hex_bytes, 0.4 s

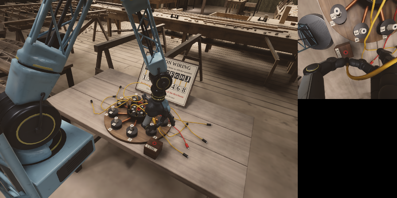R 68 604 635, 0 100 1, 78 -1 63, 7, tips 0 -17 158, 30 95 176, 0 14 160, -30 99 175. Base. Camera 1621, 3 56 83, 100 -6 0

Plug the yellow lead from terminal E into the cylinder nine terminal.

B0A97F4AE80080F563FFF800800800800800800800800800800800800800800800
